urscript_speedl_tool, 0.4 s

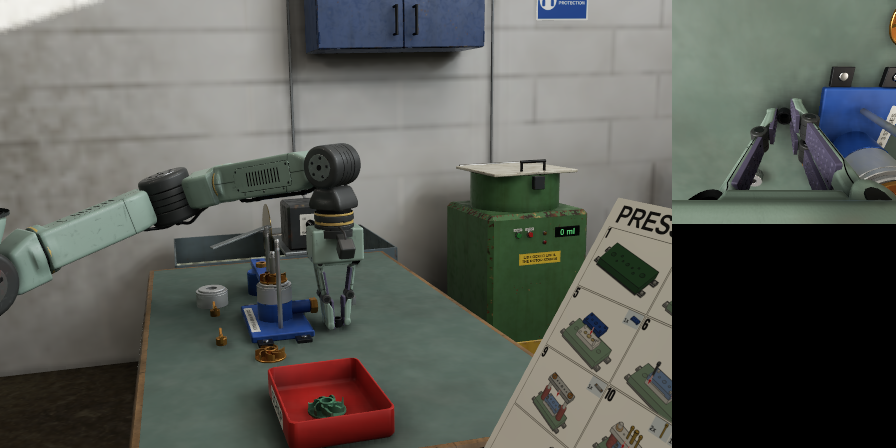R -9 348 1072, 0 100 0, -97 0 -24, 16. Base. Camera 370, -1 18 98, 100 3 0

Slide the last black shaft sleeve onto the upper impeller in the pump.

speedl(in_tool([0.000, 0.002, -0.208, 0.00, 0.00, 0.00]), a=5)
rq_move(254)
set_base([0.000, 0.000, 0.000])
